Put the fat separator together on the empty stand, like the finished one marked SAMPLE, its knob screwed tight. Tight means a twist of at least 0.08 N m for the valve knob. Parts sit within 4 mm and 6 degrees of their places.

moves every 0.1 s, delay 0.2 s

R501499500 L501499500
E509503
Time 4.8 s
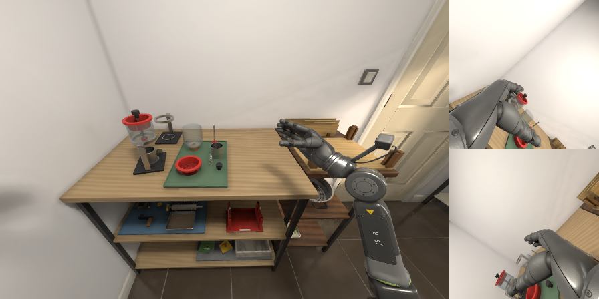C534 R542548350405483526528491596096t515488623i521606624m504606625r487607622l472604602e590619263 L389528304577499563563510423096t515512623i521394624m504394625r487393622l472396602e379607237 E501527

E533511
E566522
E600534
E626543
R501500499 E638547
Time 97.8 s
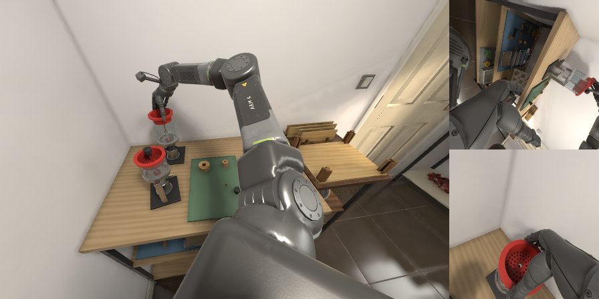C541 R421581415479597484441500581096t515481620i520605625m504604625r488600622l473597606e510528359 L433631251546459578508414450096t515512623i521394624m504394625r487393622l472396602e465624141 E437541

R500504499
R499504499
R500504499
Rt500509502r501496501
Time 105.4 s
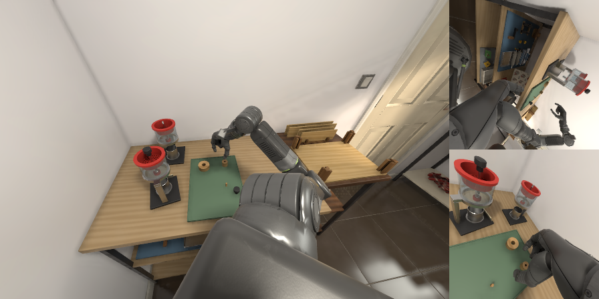C541 R496608371493600495431499572029t515516624i515578626m506544574r490540566l478539560e568603324 L433631251546459578508414450096t515512623i521394624m504394625r487393622l472396602e465624141 E437541

R534539473502498497500
R528540475502498497500
R519536480501498497500
R510530485501498498500
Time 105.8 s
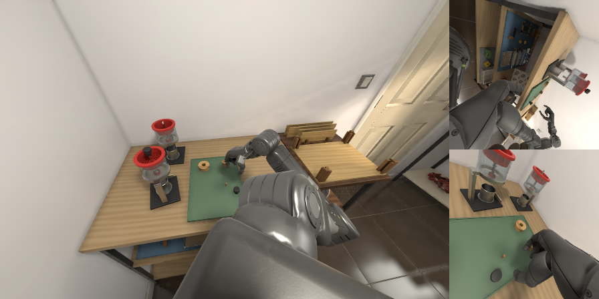C541 R510623360497600498429499570029t515516624i515578626m506544574r490540566l478539560e575610298 L433631251546459578508414450096t515512623i521394624m504394625r487393622l472396602e465624141 E437541

R504521491
R501513495
R499506498500500499500
hold
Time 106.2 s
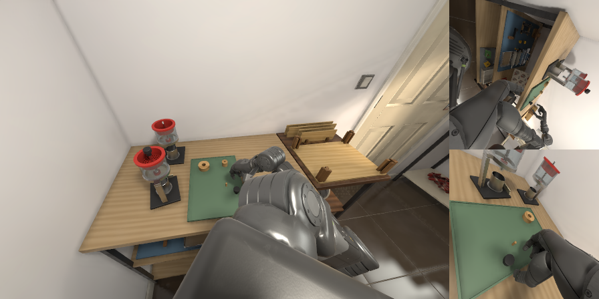C541 R515633355499600500427499568029t515516624i515578626m506544574r490540566l478539560e576612282 L433631251546458578508414450096t515512623i521394624m504394625r487393622l472396602e464624142 E437541

R499499500
hold
hold
hold
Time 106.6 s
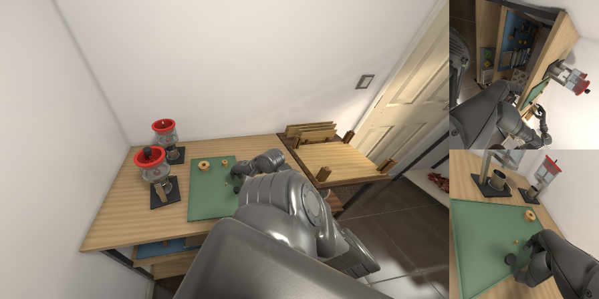C541 R515634354500600500427500568029t515516624i515578626m506544574r490540566l478539560e576612281 L433631251546458578508414450096t515512623i521394624m504394625r487393622l472396602e464624142 E437541

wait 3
R496508498t500501500i500498500
R494516496501500500500t500505500i500495500m500500499r500500499l501500499
R493519495t500501500i500499500m499500500r500501500l501500500
R494517496m500500501r500500501
R495514497m500500501r500500501
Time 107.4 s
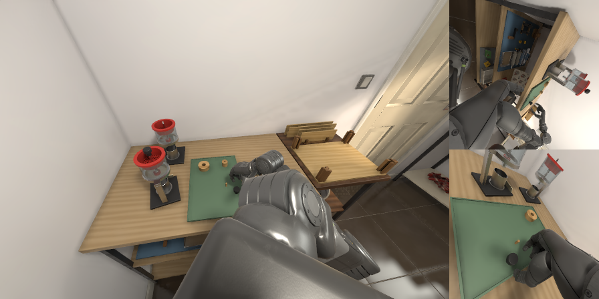C541 R514637354500600500427500568027t515517624i515576626m506544574r490540566l478539560e575613279 L433631251546459578508414450096t515512623i521394624m504394625r487393622l472396602e464624142 E437541

R496511497
R497506498
hold
R499500500
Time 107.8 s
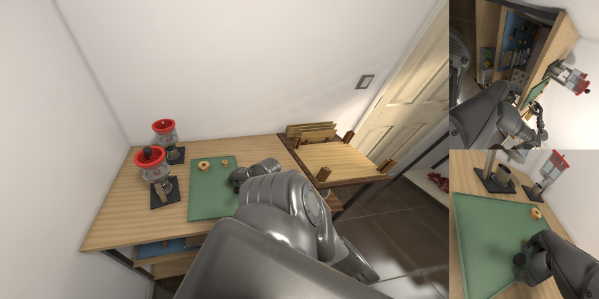C541 R512643352500600501427499568027t515517624i515576626m506544575r490540566l479539560e573614275 L433631251546458578508414450096t515512623i521394624m504394625r487393622l472396602e465624142 E437541

Rt500503500i500497500
Rt500505500i500494500
hold
Rt500504500i500494500
Rt500503500i500494500
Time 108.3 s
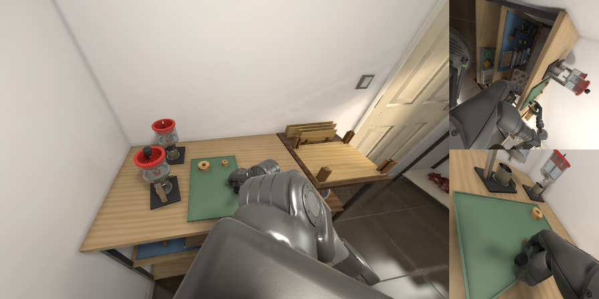C541 R512644352500600501427499568023t515520624i515573626m506544575r490540566l479539560e572615275 L433631251546458578508414450096t515512623i521394624m504394625r487393622l472396602e465624142 E437541

Rt500503500i500494500
Rt500503500i500494500
Rt500504500i500494500
Rt500501500i500497499
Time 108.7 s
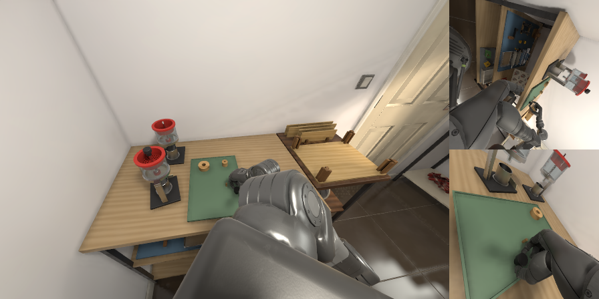C541 R512644352500600501427499568016t515524624i515567626m506544575r490540566l479539560e572615275 L433631251546458578508414450096t515512623i521394624m504394625r487393622l472396602e465624142 E437541

Rt500505499i500494498m500500499r500500499l500500499
Rt501510498i501490497m500500497r500500497l500500497
Rt501512497i502489497
Rm500500497r500500497
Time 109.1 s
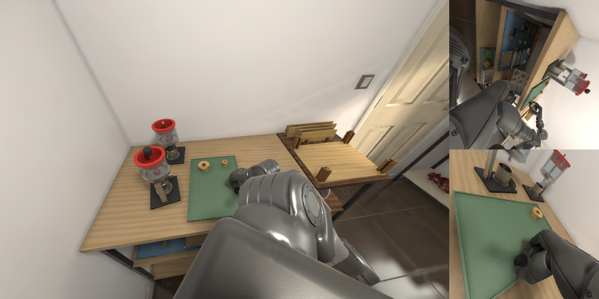C541 R512644352500600501427499568015t515524624i515564625m506544574r490540566l479539559e572615275 L433631251546458578508414450096t515512623i521394624m504394625r487393622l472396602e465624142 E437541

Rt501513497i502489497m500500497r500500497l501501497
Rm500500497
Rm500500497r500500497
Rm500500497r500500497l500500498
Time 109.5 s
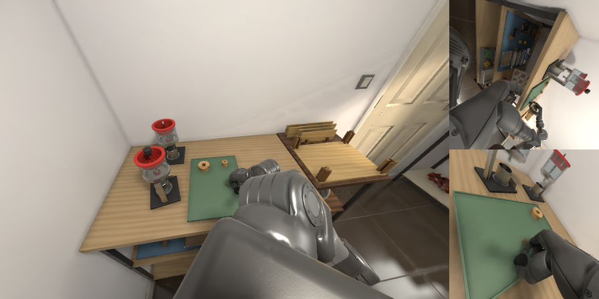C541 R512644352500600501427499568014t515525624i516564625m506544570r490540562l479540556e572615275 L433631251546458578508414450096t515512623i521394624m504394625r487393622l472396602e465624142 E437541

hold
Rm500500497r500501497l500500498
hold
R498500501m500500497l500501498
hold
Rm500501498r499501499
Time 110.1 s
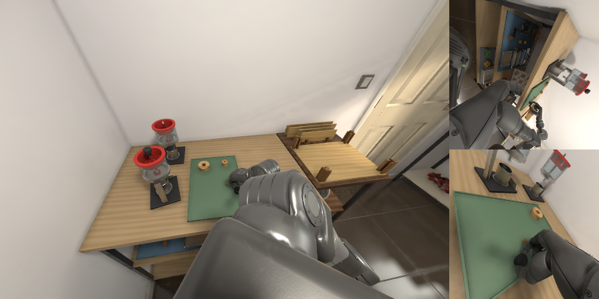C541 R512644352500600501427499568014t515525624i516564625m506544566r490540558l479540553e572615275 L433631251546458578508414450096t515512623i521394624m504394625r487393622l472396602e465624142 E437541

hold
hold
R498487501500501500500r500502499l500501499
R496473503500502500500
R489459507500504500500
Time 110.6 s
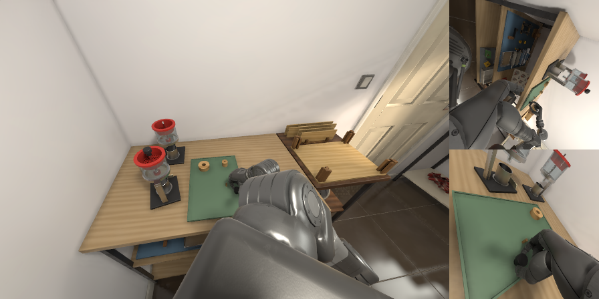C541 R512644352500600500427499568014t515525624i516564625m506545563r490542557l478541551e572615275 L433631251546458578508414450096t515512623i521394624m504394625r487393622l472396602e465624142 E437541

R482453512500506500500
R474452518500508500500
R468454523500509500500
R464457525500509499500
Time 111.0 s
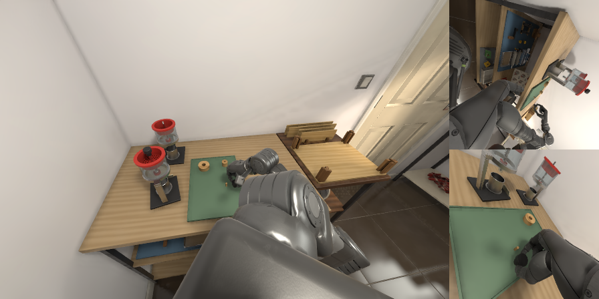C541 R509631355500600501431499572014t515525624i516564625m506545563r490543556l478542550e573615286 L433631251546458578508414450096t515512623i521394624m504394625r487393622l472396602e464624142 E437541

R462460526500509499500
R460461527500509500500
R459463528500509500500e473468570
R458465528500509500500e478455566
